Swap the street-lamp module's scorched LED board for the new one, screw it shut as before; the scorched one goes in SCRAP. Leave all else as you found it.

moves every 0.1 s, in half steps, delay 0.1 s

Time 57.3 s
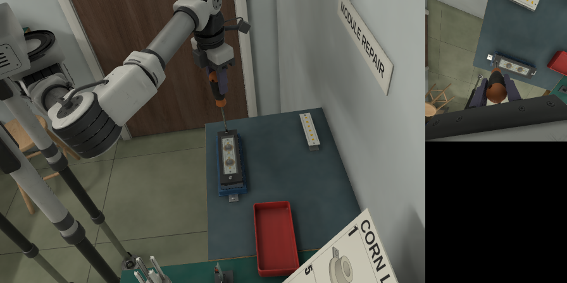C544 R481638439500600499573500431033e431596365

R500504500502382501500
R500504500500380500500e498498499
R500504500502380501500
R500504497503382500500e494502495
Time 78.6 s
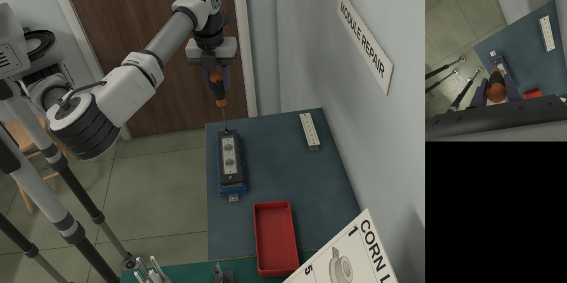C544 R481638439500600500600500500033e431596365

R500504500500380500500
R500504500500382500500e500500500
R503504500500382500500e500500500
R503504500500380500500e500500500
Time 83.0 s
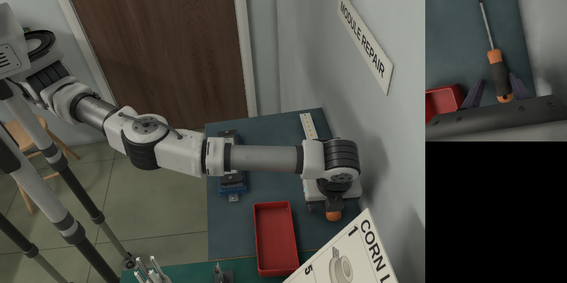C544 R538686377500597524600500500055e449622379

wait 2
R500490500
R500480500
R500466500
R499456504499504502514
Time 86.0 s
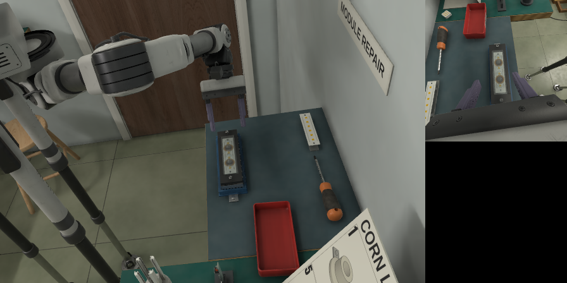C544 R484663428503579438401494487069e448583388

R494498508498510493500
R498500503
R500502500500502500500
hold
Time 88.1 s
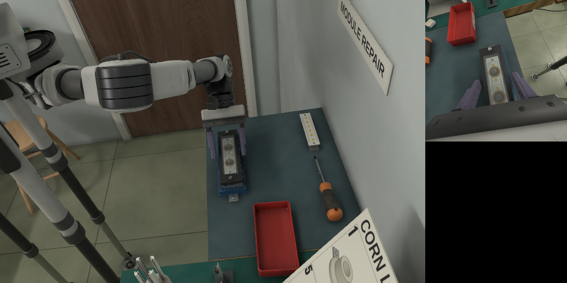C544 R483678416502577436400500498062e447589383

R500500500500500500493
hold
R500500500500500500493
hold
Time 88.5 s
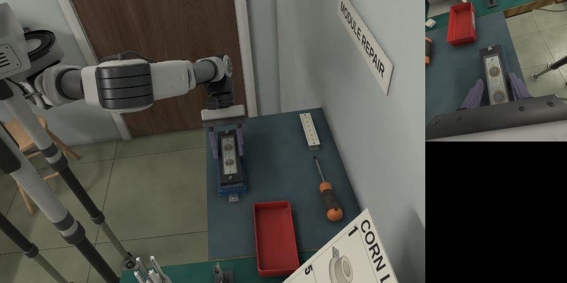C544 R483678416502577436400500498056e447590383

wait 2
R500494500
R500488500
R500484500
R500486500
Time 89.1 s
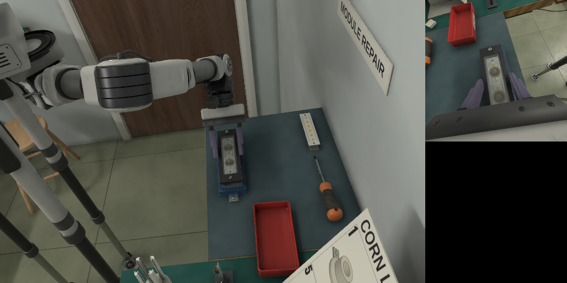C544 R483676416502577436400500497055e446588382

R500490500
hold
hold
hold
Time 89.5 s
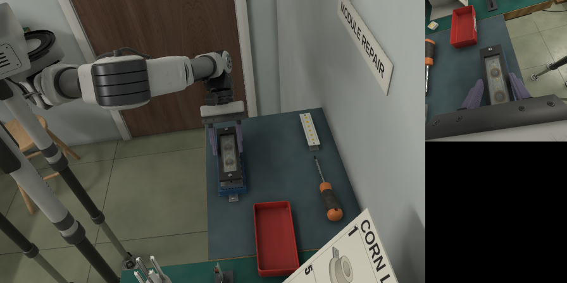C544 R482674416502577436400500497055e446587382

hold
R501478498
R507460501
R534468509500508500500
R563492517500514500500
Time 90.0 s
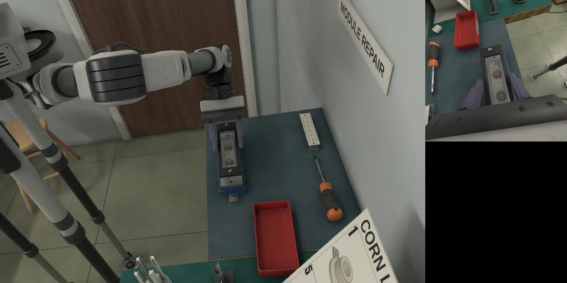C544 R484669416501577436400500498055e444585382

R579518519500518500500
R576536519500518500500
R564546515498516499500
R551548512498512499500
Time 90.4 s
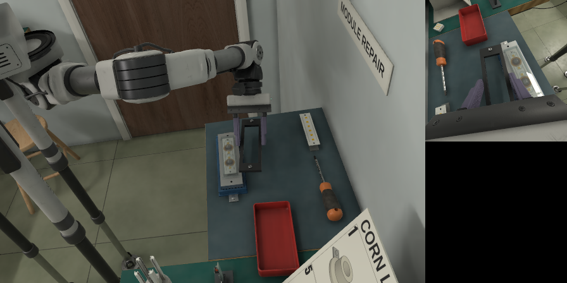C544 R501675421491577437401500513055e455594393

R537540508498508499500
R523530506500504500500
R510526503500502500500
R504524501
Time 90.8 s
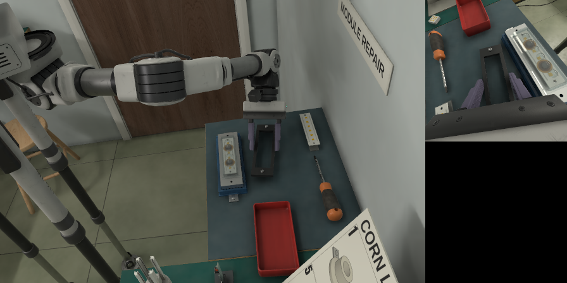C544 R507682423488577437402500517055e459600398

R500520500
R500514500
R500510500
R500508500
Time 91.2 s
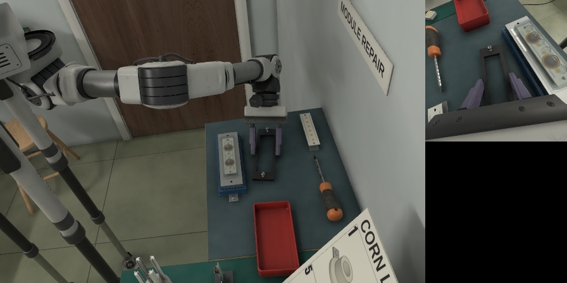C544 R507685423489576437402500518055e459602398

R499506502
hold
hold
R500506500500500500514
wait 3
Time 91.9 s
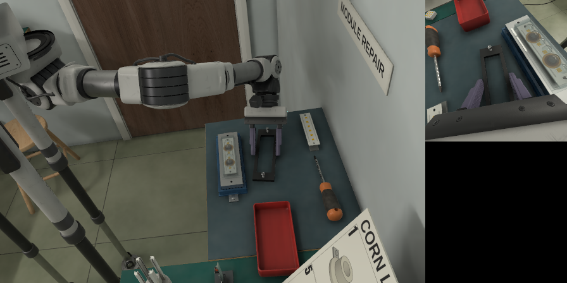C544 R507686423489576436402500518058e460603398

R500506500
hold
hold
hold
R504484498
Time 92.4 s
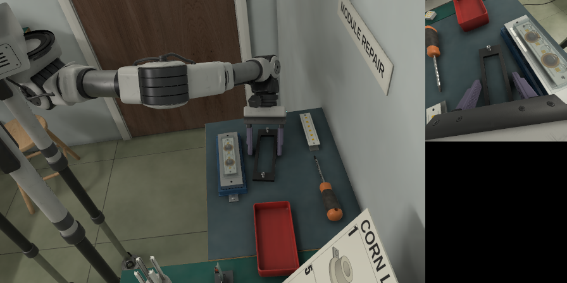C544 R506686423489576436402500518068e460603398

R501462498502500501493e491484488
R482438504502496501500e482464478
R458430508502492501500
R436438513500486500493
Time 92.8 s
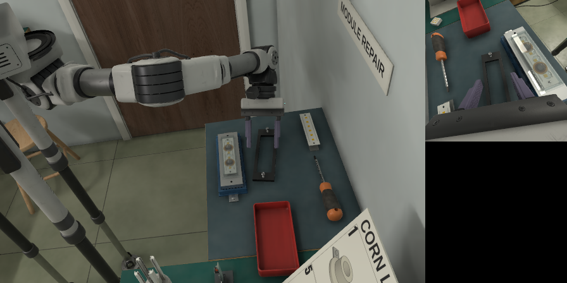C544 R503675423491577437401500514061e456596395

R424456519500482500500
R428470517500482500500
R439480513500484500500
R454488510502488501500
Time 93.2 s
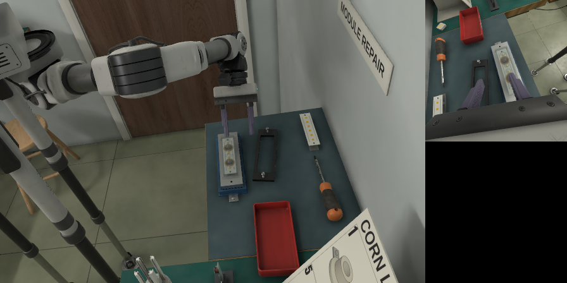C544 R489668426499577436400501503055e452588391

R469492506502494501500
R481494505499496502500
R486496504
R493498502
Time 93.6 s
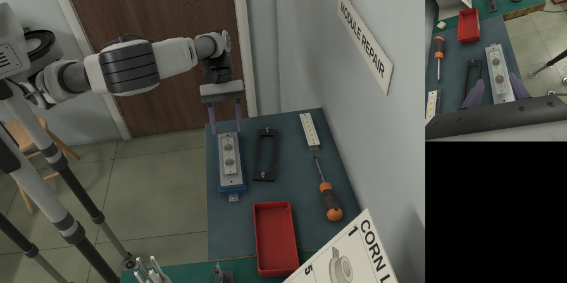C544 R483666428502576436400500497055e449585389

R498500499500500500500
hold
R500500500
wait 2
R500516480
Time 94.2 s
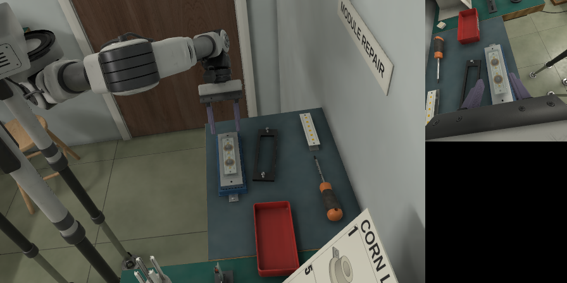C544 R482666428502576436400500497055e449585389

R500532462
R499538456
R500536462
R501530473
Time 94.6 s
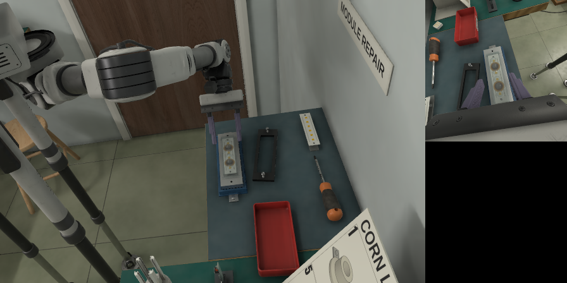C544 R482672420502576435400500497055e447587384

R501522483
R500516490
R499512494
hold
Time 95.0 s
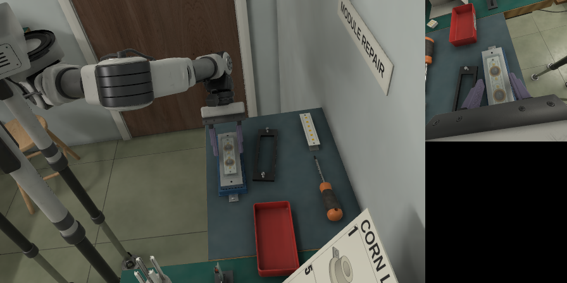C544 R483677417502576435400500497055e447589383

R500502500
R500500500500498500497
hold
hold
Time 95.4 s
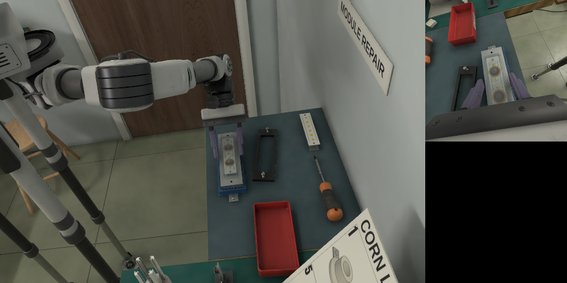C544 R483677417502576435400500496055e447589383

hold
hold
R500500500502500501497
hold
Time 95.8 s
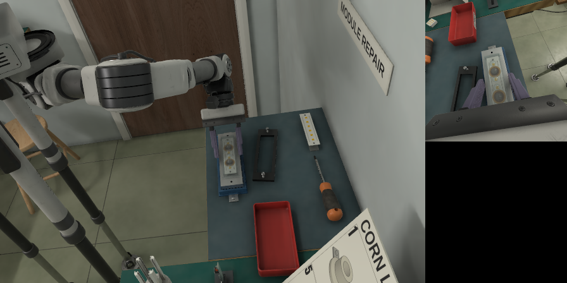C544 R483677417502576435400500496049e447589383

R500500500500500500497
hold
R500500500500500500497
hold
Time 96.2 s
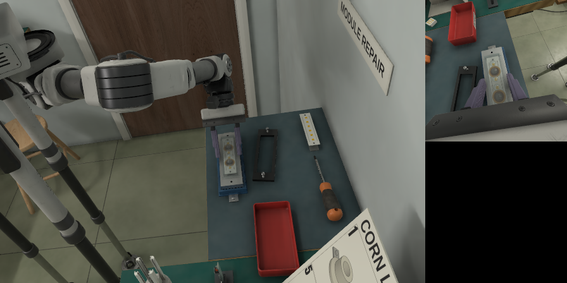C544 R483677417502577436400500496046e447589383

R500500500500500500497
hold
R500500500500500500497
hold
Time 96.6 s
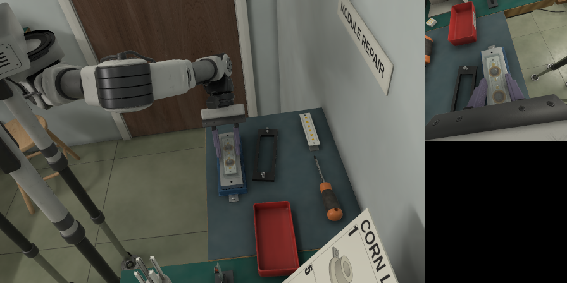C544 R483677417502577436400500496040e447589382

R500500500500500500497
hold
R500500500500500500497
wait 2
R500480500
